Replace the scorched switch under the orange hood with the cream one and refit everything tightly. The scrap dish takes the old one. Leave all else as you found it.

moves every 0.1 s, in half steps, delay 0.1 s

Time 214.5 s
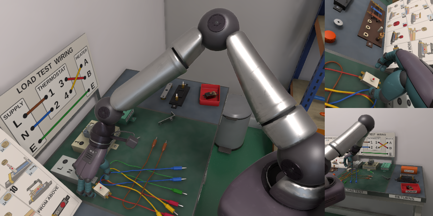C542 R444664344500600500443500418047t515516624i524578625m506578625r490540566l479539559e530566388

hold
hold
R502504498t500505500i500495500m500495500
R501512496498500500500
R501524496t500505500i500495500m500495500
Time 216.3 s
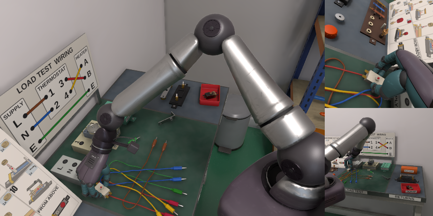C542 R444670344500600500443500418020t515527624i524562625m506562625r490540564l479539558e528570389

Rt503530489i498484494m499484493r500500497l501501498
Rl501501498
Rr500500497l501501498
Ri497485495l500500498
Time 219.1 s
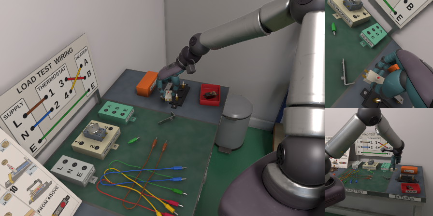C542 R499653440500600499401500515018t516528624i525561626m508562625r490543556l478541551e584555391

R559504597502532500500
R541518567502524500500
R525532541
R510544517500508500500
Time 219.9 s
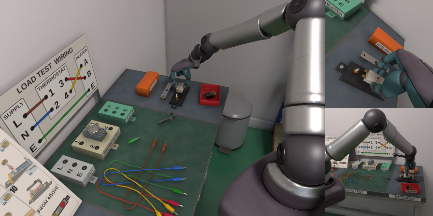C542 R511662460500600499407500538018t516528624i525561626m508562625r490543556l478541551e585562396

Rt505530488
hold
hold
hold
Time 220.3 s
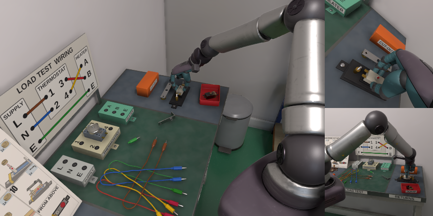C542 R511665460500600500407500538018t517528624i525561626m508561625r490543556l478541551e585563397

hold
hold
R499498496
hold
hold
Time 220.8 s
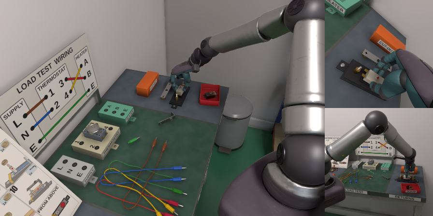C542 R511665460500600500407500538018t518528624i525562626m508561625r490543556l478541551e585563397

R500498498
Rt502530488i497484494m498485493
hold
R500498498500498500500
R500498500498492502500
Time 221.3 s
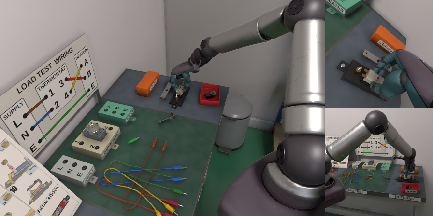C542 R511665460500600500407500538018t517528624i525562626m507561625r490543556l478541551e585563397

R500500502496486502500
R500500502496488502500
hold
R500500498
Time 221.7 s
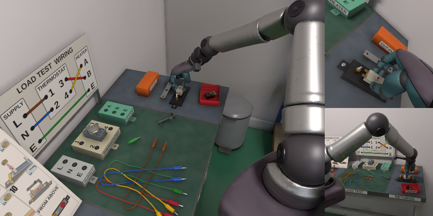C542 R511665460499600498406500533018t517528624i525562626m507561625r490543556l478541551e586566399

R500502498
R500506498
R500508498
R500512498
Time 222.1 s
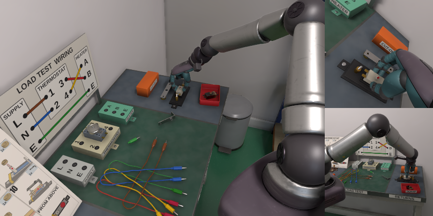C542 R511665460499600498405500531018t517528624i525562626m507561625r490543556l478541551e587566399

R500514498
R502516498
R502518500
hold
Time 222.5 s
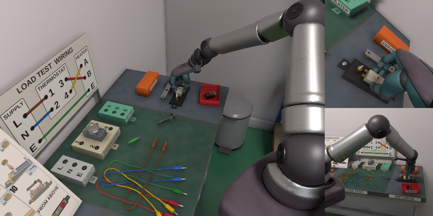C542 R511667460499600498405499531018t517528624i525561626m507561625r490543556l478541551e587567400

Rt501530488i497485494m498486494
hold
hold
R502506500t501516496i498493498m500493498
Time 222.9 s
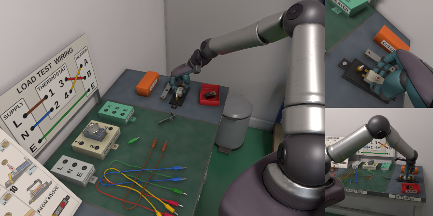C542 R510668460498600498405499531018t517527624i525561625m505560625r490543556l478541551e586568400

R502500500t501500500i500500501m501500500
Rt500498500i500502500m501502500
R502500498t500496500i501504500m501504500
Rt499495500i500509499m500509500r500499502l500499502
Rm500508500r500496503l500499504
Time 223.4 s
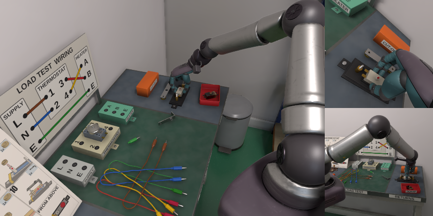C542 R511668460499600498405500531024t517524624i525563626m506563625r490543556l478541551e586568400

R502496498t499500500i499505500r500499505l500499503
Rt499502500i499501500r500499503l501499505
R502490500t499497500i499505500m500505500r500501505
R500478498r500499505l501499504
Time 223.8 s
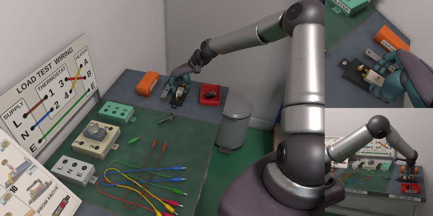C542 R511668460499600498405500531034t516522624i524571625m506571625r490541560l478540555e587568400

R498464500l500500502
R494452501t500499500i500501500r500500502
R478456505502502500500r500500501l500500501
R455472512502504500500r500500501
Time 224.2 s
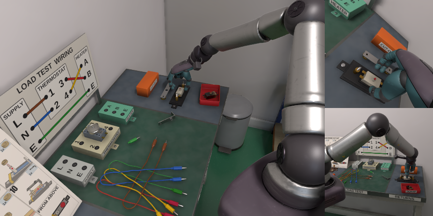C542 R511664460499600498405499531042t515518624i524575625m506575625r490540565l479539559e586565398

R436500518504506498500
R424526524502506498500
R436538520502506498500
R457538511
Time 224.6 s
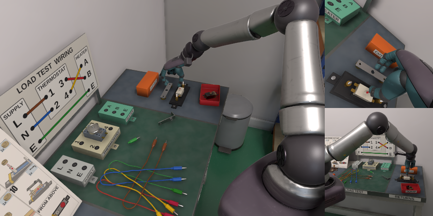C542 R501661464500600499406500534042t515518624i524575625m506575625r490540566l478539560e578565400

R480526504
R494514501
hold
hold
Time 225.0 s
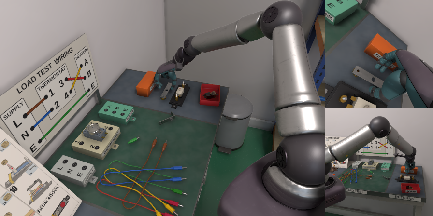C542 R496666465500600499407500536042t515518624i524575625m506575625r490540566l478539560e573569402

hold
hold
R502506498502500500500t500505500i500496500m500495500
R504514498502498500500
R504518498i500496500m500495500
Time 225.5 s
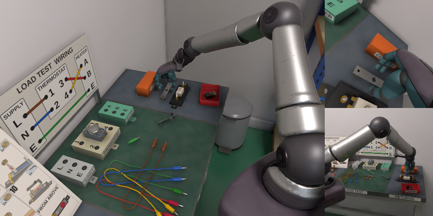C542 R496667465500600500407500536037t515521624i524573625m506573625r490540566l478539560e573569402

R504518499t500503500i500496500m500495500
Rt500503500i500496500m500495500
Rt500503500i500496500m500495500
Rt500504500i500496500m500495500
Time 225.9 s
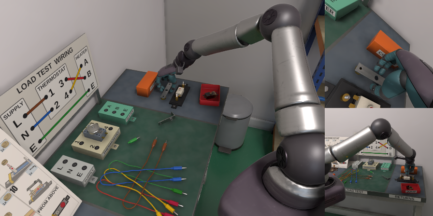C542 R496670465500600500406500535028t516525624i524568625m506566625r490540566l478539560e573571403

Ri500496500m500495500
R500500498t499504500i500496500m500495500
Rt499504500i500496500m500495500
Rt500499500i500496500m500500499
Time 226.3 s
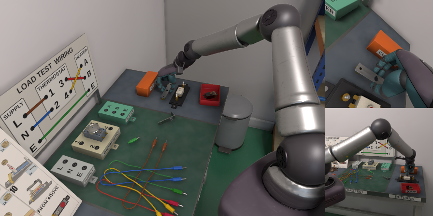C542 R496670466500600500406500535021t515527624i524564625m506562626r490540566l478539560e573571403

Rt500499500i500496500
Rt500503499i500500499m500498499
Rt501511498i500498499m500494499r500500499l501500499
Rt501517496i499496499m500492498r500500497l501500497
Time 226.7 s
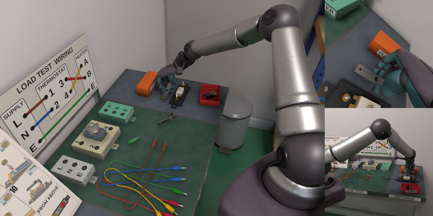C542 R496670466500600500406500535019t515527624i524561625m506561625r490540566l478539560e573571403

Rt501519494i499493498m500490496
Rt501518495i499492498r500500497l501500497
Rr500500497l501500497
hold
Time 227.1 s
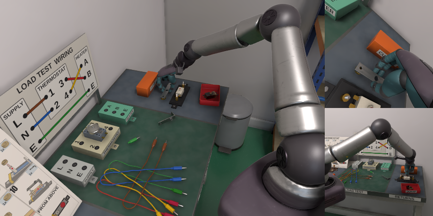C542 R496670465500600500406500535017t516529624i524561625m507561626r490540562l479539556e573571403

Rm499489496r500500497l500500498
R502492498r500500497l500500498
R502480498
R509460495r500501498l500501498
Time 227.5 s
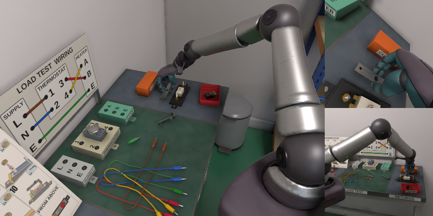C542 R496670465500600500406500535017t515529624i524561625m507560626r490540559l479539554e573571403

R523440491500498500500
R546436482
R569450473500496502500m498489495r499501499l500501499
R573472471
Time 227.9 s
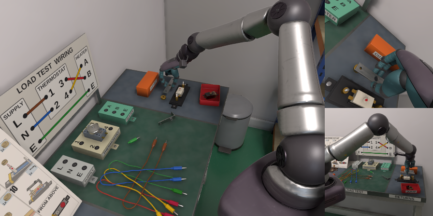C542 R501661464500600500406500534017t515529624i524561625m507560626r491541557l479540552e576566400

R561496476
R538506485m500490495r500502499l500501499
hold
hold
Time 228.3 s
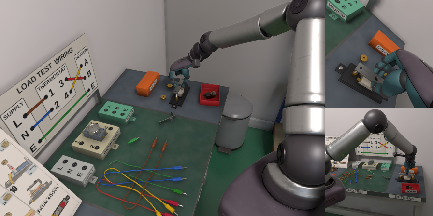C542 R510660460499600500406499533017t515529624i524561625m506560626r490542556l478542551e586562396

R502500498
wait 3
R502502498500498500500
R502504498500496500500
R502508498
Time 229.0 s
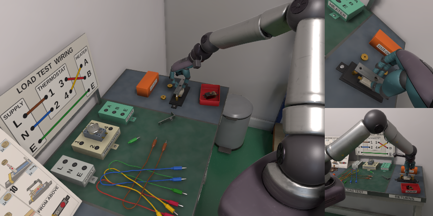C542 R511661460499600500406499533017t515529624i524561625m507560626r490543556l478542551e586562396

R500508498
R500510498
R500508498
R500506498
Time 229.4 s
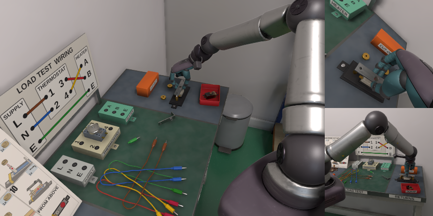C542 R511662460499600500405499531017t515529624i524561625m507560626r490543556l478542551e587564397

hold
hold
hold
R502504498
R502510498
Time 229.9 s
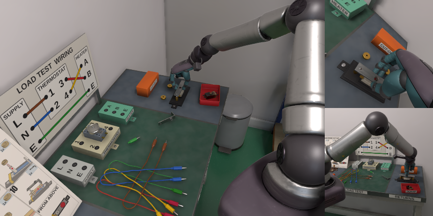C542 R511663460499600500405499531017t515529624i524561625m507560626r490543556l478542551e587564398

R502514498
R502512500
hold
hold
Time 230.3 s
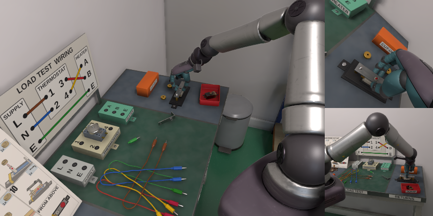C542 R511665460499600500405499531016t516529625i524561625m507560625r490543556l478542551e587565398

R502504498
hold
hold
R502498498500500500500
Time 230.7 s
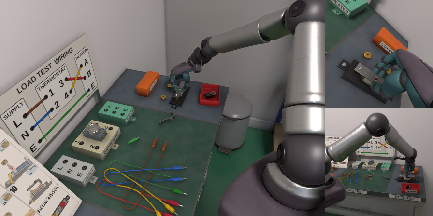C542 R511665460499600500405499531016t516528625i524561625m507559624r490543556l478542551e587565398

hold
hold
hold
hold
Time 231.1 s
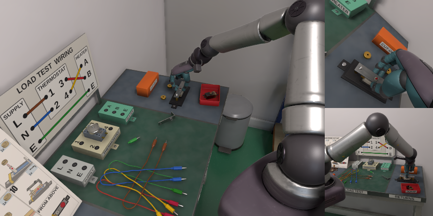C542 R511665460499600500405499531017t516528625i524561625m507560625r490543556l478542551e587565398

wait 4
Rt500509498i499497499m500495498
Rt500499500i500499500m500499500
Rt500498500i500502500m500502500
Rt500496500i500504500m500504500
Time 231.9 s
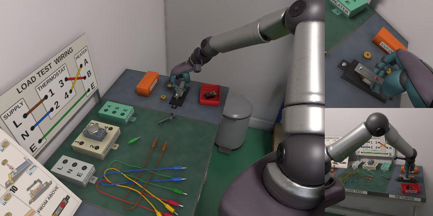C542 R511665460499600500405499531018t516528625i524561625m507560625r490543556l478542551e587565398

Rt500491500i500512500m500513500r500499502l500499501
Rt500491500i500513500m500514500r500497503l501497503
Rt500495500i500509500m500510500r500499505l500499504
Rr500499504l500499503
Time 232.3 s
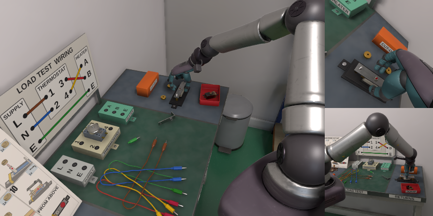C542 R511665460499600500405499531040t516519625i524573625m507573625r490541558l478540553e587565398

Rl501499506
Rr500500502
R500492498r500500502
R500482498r500500502
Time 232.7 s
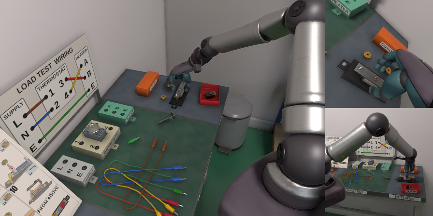C542 R511665460499600500405499531042t515518625i524575625m507575625r490541562l479539559e587565398

R500470498r500500502
R498460498500502500500r500500502
R485462494500506500500r500500502
R462472489500514500500
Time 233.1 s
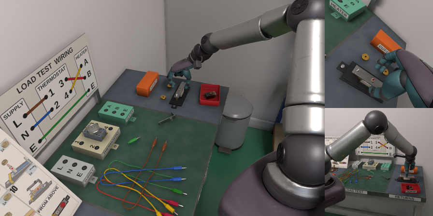C542 R511660460499600500405499532042t515518625i524575625m507575625r490541565l479539559e587563397

R435492482500522498500
R412508475500528498500
R412526475500528498500
R431542479500524500500
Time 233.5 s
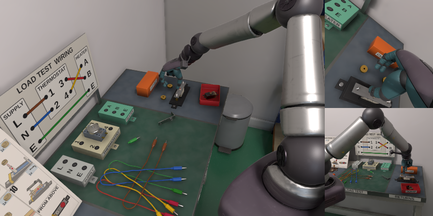C542 R500659457500600500410500543042t515518625i524575625m507575625r490541566l479539559e578558395

R458550487500516500500
R481544492
R494528497
R500514498
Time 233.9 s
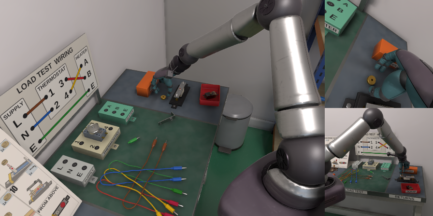C542 R492667455500600500414500551042t516518625i524575625m507575625r490541566l479539559e566559395

hold
hold
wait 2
R504506498t499506500i500495500m499495500
R504514498
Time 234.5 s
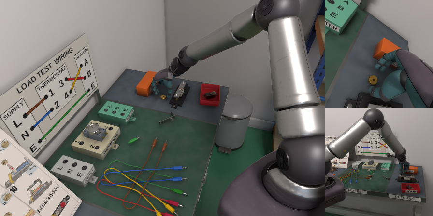C542 R492668455500600500414500551042t516518625i524575625m507575625r490541566l479539559e566560396

R504522498t500506500i500495500m500495500
R502522500t500506500i500495500m500495500
Rt500506500i500495500m500495500
Rt500506500i500494500m500495500
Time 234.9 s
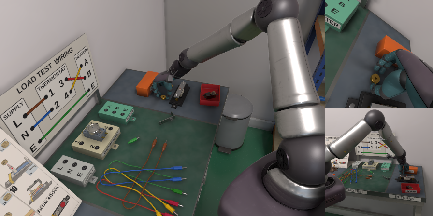C542 R492671455500600500414500551029t515525625i524569626m506569625r490541566l479539559e566562397

Rt500505500i500494500m500495500
Rt500506500i500494500m500495500
Rt500501500i500499500m500495500
Rt501506498i499497499m500498499
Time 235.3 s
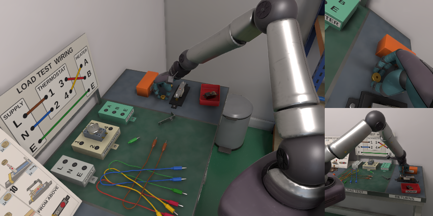C542 R492672455500600500414500551018t515530625i524563626m506564625r490541566l479539559e566562398

Rt501513496i499495498m500496498r500500498l500501498
Rt502520493i498491497m500494496r500500497l500500497
Rm500493497l501500497
Ri498490497m500492497r500500497l501500497
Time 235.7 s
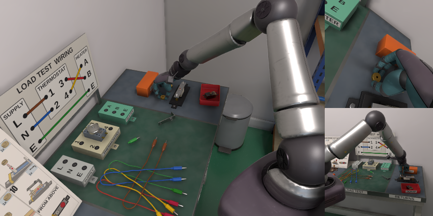C542 R492672455500600500414500551016t515532625i524562626m506563625r490541564l479539558e566562398

Rr500500497
Rl500500498
Rr500500497l500500498
hold
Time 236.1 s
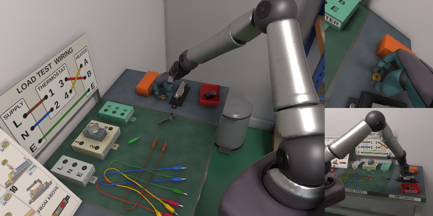C542 R492672455500600500414500551015t515533624i524563626m507563625r490541561l479539555e566562398

Rr500501497l500501498
R502488498
R502476498
R504454498r499501499l500501499
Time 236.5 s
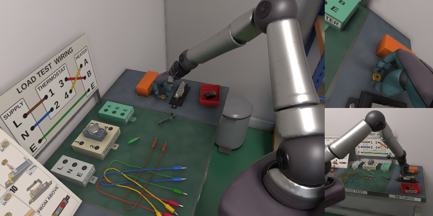C542 R492671455500600500414500551015t515533624i524563626m507563625r490541557l479540552e566562398

R509440495
R527432489
R546436480t501517495r500501499l500501499
R565456472
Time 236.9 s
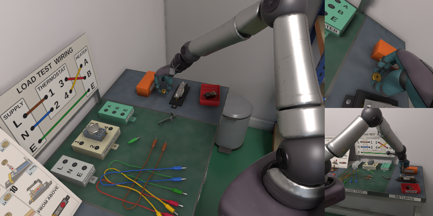C542 R495662454500600500414500551015t515533624i524563626m507563625r490542557l478541551e568557394

R573476469
R563498472
R544508480
R523510489
